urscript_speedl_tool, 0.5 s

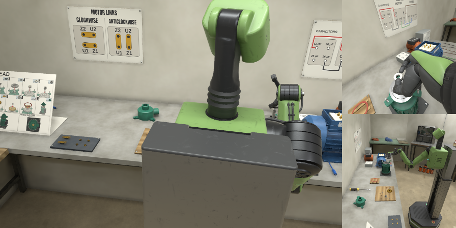R 445 534 1121, -29 73 62, 91 0 42, 10, tips 17 29 106, 18 64 108, 6 45 65, -10 42 57. Base. Camera 767, 1 46 89, 100 -2 0

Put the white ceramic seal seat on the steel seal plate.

speedl(in_tool([-0.009, -0.001, 0.011, 0.00, 0.01, 0.00]), a=5)
rq_move(238)
set_thumb([0.000, 0.000, 0.000])
set_index([0.000, 0.000, 0.000])
set_middle([0.000, 0.000, 0.000])
set_ring([0.000, 0.000, 0.000])
set_base([0.000, 0.000, 0.000])
